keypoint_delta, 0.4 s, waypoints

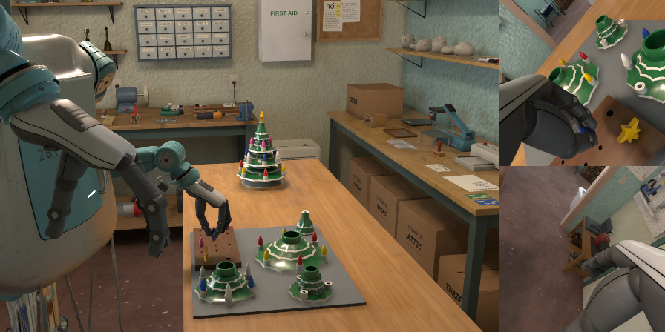R -147 206 487, 0 100 0, 96 0 -28, 96, tips 15 -12 123, 21 106 124, 4 106 125. L -103 532 1255, 0 100 0, -100 0 8, 3, tips 15 -38 124, 24 -56 126, 6 -58 125. Base. Camera 619, 0 28 96, 100 2 0

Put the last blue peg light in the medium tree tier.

R500500500 L528512415505501497496501500t501488496i498506497m500507497 B500500500
